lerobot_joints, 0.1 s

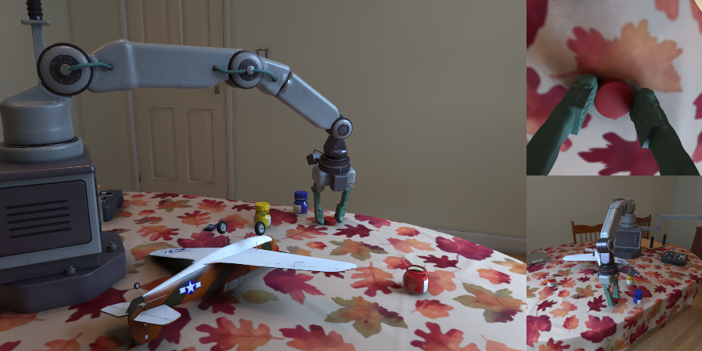R joints 2 85 39 12 53 94, 573 20 779, 5 16 -99, 98 -22 1, 30. Camera 42 -768 1115, 40 88 -25, 91 -42 0
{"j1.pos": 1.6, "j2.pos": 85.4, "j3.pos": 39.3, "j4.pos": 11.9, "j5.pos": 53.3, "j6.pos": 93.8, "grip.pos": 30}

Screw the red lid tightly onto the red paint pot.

{"j1.pos": 1.6, "j2.pos": 82.1, "j3.pos": 42.3, "j4.pos": 11.5, "j5.pos": 53.9, "j6.pos": 81.5, "grip.pos": 0}
